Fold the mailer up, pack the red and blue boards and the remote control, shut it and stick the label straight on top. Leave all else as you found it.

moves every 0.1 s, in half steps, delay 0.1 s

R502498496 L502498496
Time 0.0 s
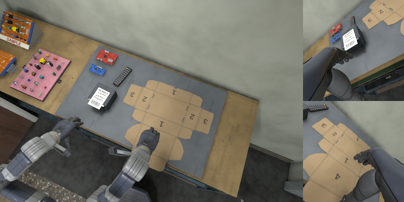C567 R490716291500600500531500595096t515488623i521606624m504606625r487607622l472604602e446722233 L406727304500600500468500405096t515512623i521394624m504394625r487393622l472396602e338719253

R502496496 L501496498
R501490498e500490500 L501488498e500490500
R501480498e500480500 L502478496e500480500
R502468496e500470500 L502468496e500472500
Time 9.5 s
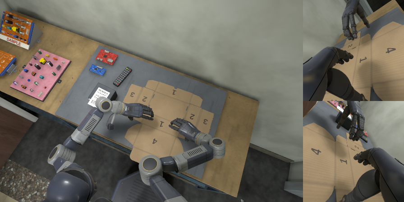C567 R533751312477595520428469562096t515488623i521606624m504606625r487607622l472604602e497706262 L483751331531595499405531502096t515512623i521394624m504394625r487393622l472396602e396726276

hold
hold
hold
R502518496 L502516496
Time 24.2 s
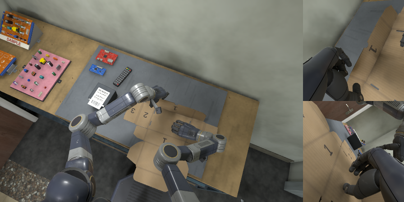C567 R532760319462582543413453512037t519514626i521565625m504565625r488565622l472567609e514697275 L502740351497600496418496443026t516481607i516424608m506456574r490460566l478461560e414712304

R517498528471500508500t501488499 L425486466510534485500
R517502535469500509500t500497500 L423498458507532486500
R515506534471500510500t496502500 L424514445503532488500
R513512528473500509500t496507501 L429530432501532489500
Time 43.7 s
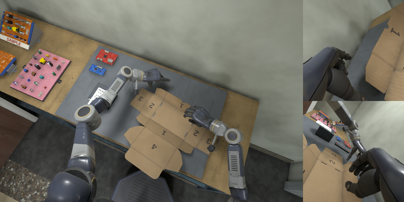C567 R544734327461586532433450555021t515529624i521565625m504565625r488565622l472567609e588722225 L508753386540591508411541482072t515512623i515394624m507456575r490460566l479461560e428699315

hold
L500500496
L497514492500500496500
L493530488502500492500
L491530487
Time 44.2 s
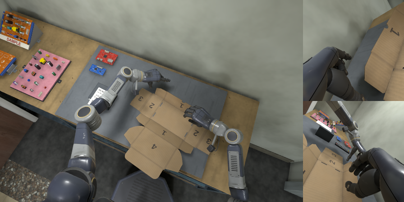C567 R544734327461586532433450555021t515529624i521565625m504565625r488565622l472567609e588722225 L508756386542590508411543482072t515512623i515394624m507456575r490460566l479461560e428702313

L489520486502500496500
L484508479
L477506469
L475506465t503504499
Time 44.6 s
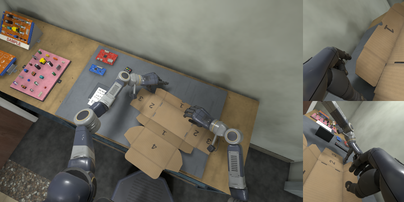C567 R544734327461586532433450555021t515529624i521565625m504565625r488565622l472567609e588722225 L505759382544589510412545482068t512508624i515394624m507456575r490460566l479461560e422706310

L473504465t505506498e455508483
L473504465t506508498e458506482
L476504466t507509498e465508481
L480506468t506509498e469510481
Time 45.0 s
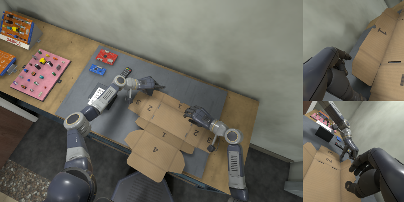C567 R544734327461586532433450555021t515529624i521565625m504565625r488565622l472567609e588722225 L500759376544589510412545483068t512508624i515394624m507456575r490460566l479461560e412707306

L479506470t507509497e471510482
L479506470e474510481
L481502471t507509497e476506482
L491486482e484496492
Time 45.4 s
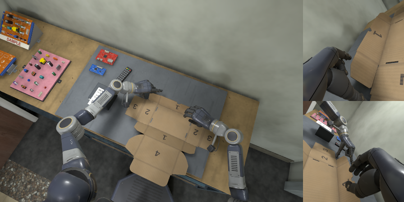C567 R544734327461586532433450555021t515529624i521565625m504565625r488565622l472567609e588722225 L496759370544589510412545483072t515513623i515394624m507456575r490460566l479461560e405708302

L497466496e491484505
L500438500498502499500t498498501e489466514
R501502498500496500500 L502422492499506502500t496495502e483456516
R493524501500486500500 L494426475499510502500t496495502e474456507
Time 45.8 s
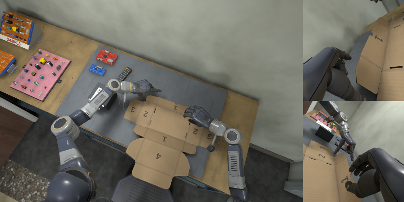C567 R543734327461586532433450555021t515529624i521565625m504565625r488565622l472567609e588722225 L495752369544589509412545483078t519518621i515394624m507456575r490460566l479461560e403704303

R483546503500474500500 L482440458499510502500t498497501
R479560503500466500500 L466462437501510503500
R480566504501464498500 L456480416500512504500e442488459
R486568502501474498500 L451486408498514504500e439490448
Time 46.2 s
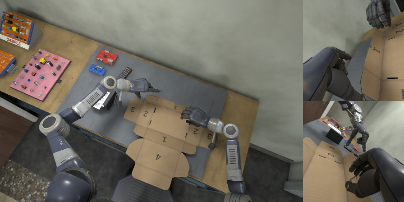C567 R540745328455587523423450540021t515529624i521565625m504565625r488565622l472567609e585721234 L490739358542591505410543490072t516513623i515394624m507456575r490460566l479461560e390696299

R491566500500484500500 L451488405499514502500e444492446
R496556498 L453488404499512502500e446494441
R499544497 L453488404498512504500e451488441
R502534496 L452488406498514504500e455484441
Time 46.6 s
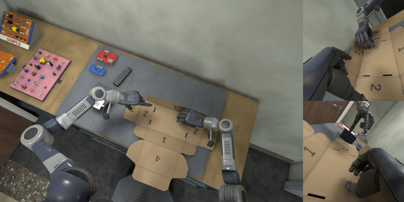C567 R538758328453587518419450531021t515529624i521565625m504565625r488565622l472567609e581722238 L479736338541591501409541498072t516513623i515394624m507456575r490460566l479461560e378694285

R501524498 L451490408498514504500
R501520498 L450496407498514504500
R499522497 L446506409500516504500e469496427
R497520496t499495501 L443524421501518503500e478500431
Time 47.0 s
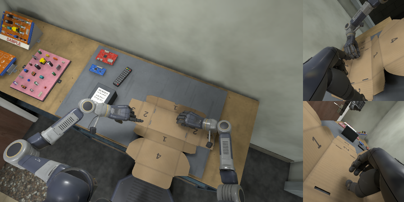C567 R539763328453586518420450532016t516534623i521565625m504565625r488565622l472567609e580723239 L468735317538592497408538508072t516513623i515394624m507456575r490460566l479461560e369692268

L440542431499520502500e485508435
Rt499488503 L438556441499520502500e492512443
Rt499487504 L437564447498520504500e496512454
Rt499485504 L436566449498520504500e500512460
